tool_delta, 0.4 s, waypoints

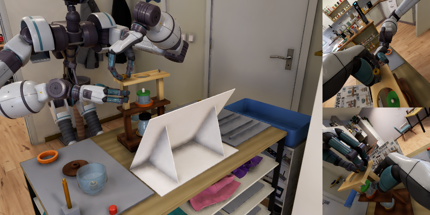R -169 344 1004, 81 26 52, 54 1 -84, 18, tips 22 39 153, 32 77 154, 7 78 154. L -162 261 1008, 1 100 -1, 82 0 57, 21, tips 22 -37 153, 34 -78 154, 9 -78 154. Base. Camera 588, -1 38 93, 100 3 0

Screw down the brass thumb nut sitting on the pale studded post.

R500499500500500500485t503533487i497473488m499489496 L498499499500501512503t500501500i500498500m500499500 B500500500
